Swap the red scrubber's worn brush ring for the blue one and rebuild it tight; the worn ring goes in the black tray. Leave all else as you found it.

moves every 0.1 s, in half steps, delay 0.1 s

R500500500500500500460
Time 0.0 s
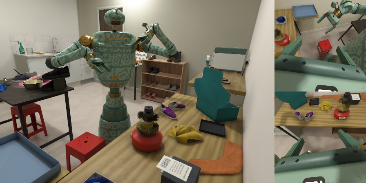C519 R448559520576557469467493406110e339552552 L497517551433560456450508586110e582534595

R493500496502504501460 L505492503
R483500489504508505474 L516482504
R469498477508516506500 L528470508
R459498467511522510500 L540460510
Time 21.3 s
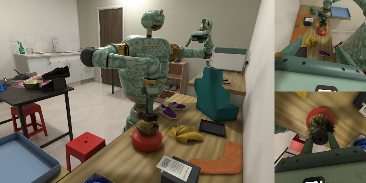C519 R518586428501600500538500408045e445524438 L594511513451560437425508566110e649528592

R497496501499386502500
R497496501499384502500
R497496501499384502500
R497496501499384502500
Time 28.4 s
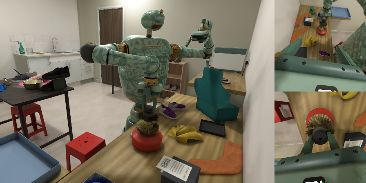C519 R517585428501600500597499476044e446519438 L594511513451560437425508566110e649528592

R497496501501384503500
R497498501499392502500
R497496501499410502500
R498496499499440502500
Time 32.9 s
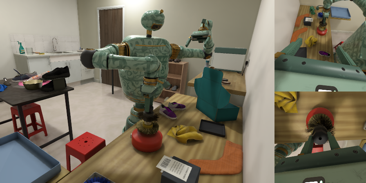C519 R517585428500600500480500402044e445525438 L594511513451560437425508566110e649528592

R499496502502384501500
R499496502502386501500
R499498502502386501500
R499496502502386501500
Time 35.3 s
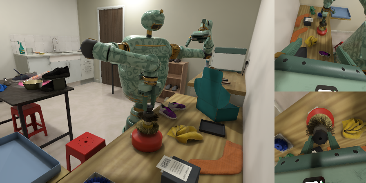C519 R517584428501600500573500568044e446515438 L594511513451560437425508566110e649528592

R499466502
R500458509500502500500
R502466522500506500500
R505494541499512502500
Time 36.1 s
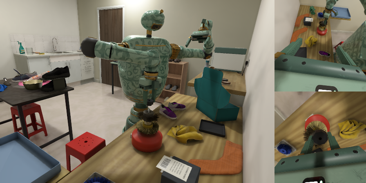C519 R519584443500600499583501556044e449517438 L594511513451560437425508566110e649528592

R512572581501528498500
R511580574501528498500
R509584568501528498500
R509586565501526498500
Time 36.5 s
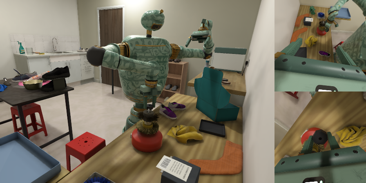C519 R521600459500600500592500538044e456528436 L594511513451560437425508566110e649528592

R509586564500526500500
R510584559500526500500
R506576553500524500500
R505560543501518498500
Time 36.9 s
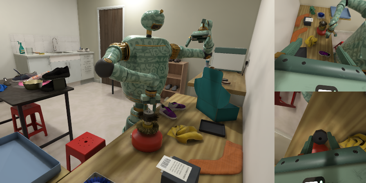C519 R523618472499600500598501520044e465542437 L594511513451560437425508566110e649528592

R505540530499514497500
R501520516
R499506506500502500500
hold
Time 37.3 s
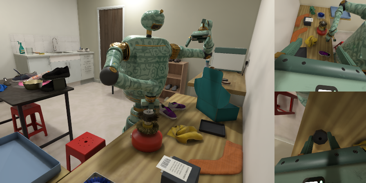C519 R524626477500600500599500512044e467548439 L594511513451560437425508566110e649528592

hold
hold
R500516500
R500530500
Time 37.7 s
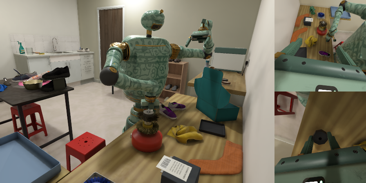C519 R524627477500600500599500512044e467548439 L594511513451560437425508566110e649528592

R498532499
R499524502
R499512502
hold
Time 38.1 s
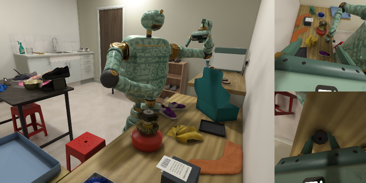C519 R524632477500600500599500512045e467551440 L594511513451560437425508566110e649528592

hold
R500502500500500500524
hold
hold
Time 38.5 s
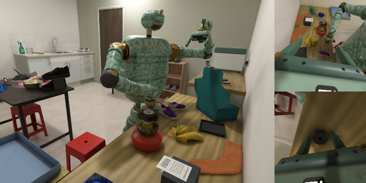C519 R524632477500600500599500512068e467551440 L594511513451560437425508566110e649528592

R499498502
R499494502
R500478500
R499460497500502500500
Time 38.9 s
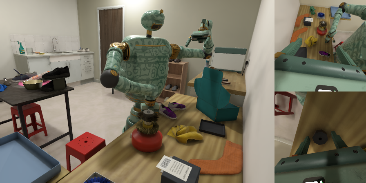C519 R524630477500600500599500512068e467550439 L594511513451560437425508566110e649528592

R498440495501508498500
R498432490505516496500
R498442483506526492500
R498458478507532490500
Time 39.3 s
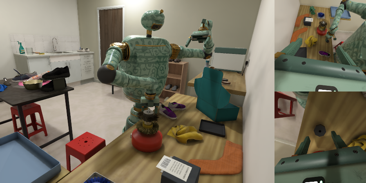C519 R524618475504600502600496501068e461544438 L594511513451560437425508566110e649528592

R498466478508534489500
R498468478508534489500
R498470478508534489500
R499470477508534489500
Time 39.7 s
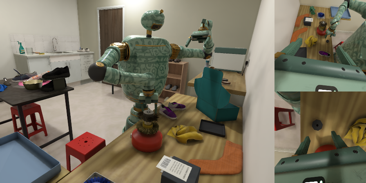C519 R523611470513599506596489476068e450542439 L594511513451560437425508566110e649528592

R498470478508534489500
R498468478508534489500
R499468477507534488500
R499468477509536487500
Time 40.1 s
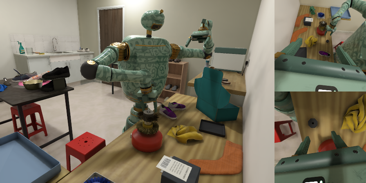C519 R523605466522597508588484455068e443541441 L594511513451560437425508566110e649528592

R499470477509536487500
R500472475508534489500
R498472474508534489500
R499470472507534488500
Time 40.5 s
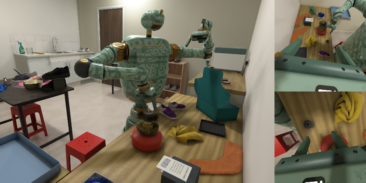C519 R523599461533594507571481433068e435540444 L594511513451560437425508566110e649528592

R496472473507534488500
R497472471508534489500
R498472470508534489500
R498474470508534489500
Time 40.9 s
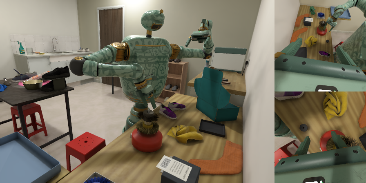C519 R522593455542591504550480416068e428538447 L594511513451560437425508566110e649528592

R496474469508534489500
R494474468508536489500
R494476468507536488500
R496478469507534488500
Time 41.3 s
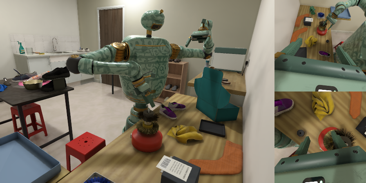C519 R522587447550586496523483404068e422536451 L594511513451560437425508566110e649528592

R496476464508534489500
R494476463508534489500
R494478463507534488500
R494480465507534488500
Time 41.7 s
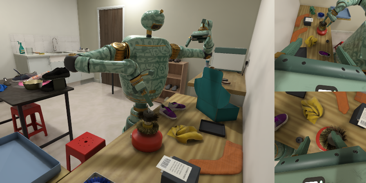C519 R521582439555582488496488401068e418534454 L594511513451560437425508566110e649528592

R494482463508534489500
R493482462508534489500
R494482463508534489500
R494484468506530489500
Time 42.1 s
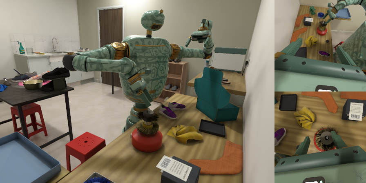C519 R520578431558579479471496404068e416534455 L594511513451560437425508566110e649528592

R493486474504524493500
R494490481503516495500
R498494490502508496500
hold
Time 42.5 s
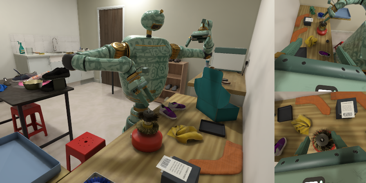C519 R519576427559577474459500409068e415533456 L594511513451560437425508566110e649528592

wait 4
R499500502
hold
hold
R500500500
hold
R500502500
R500514500
